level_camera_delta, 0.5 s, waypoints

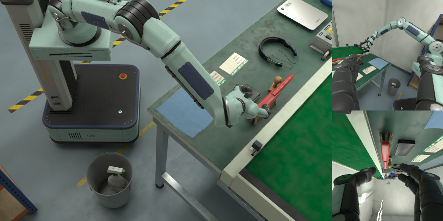R 357 945 691, 57 59 57, -71 1 70, 59, tips 0 -42 177, 15 40 178, -15 40 178. L 174 780 1252, -20 7 -98, -95 -25 17, 152, tips 0 92 177, 15 -91 178, -15 -91 178. Camera 1848, 3 83 56, 100 -4 0

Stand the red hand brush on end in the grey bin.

R513499501500501499501t500500500i500501500m500500500 L500500500500500500500
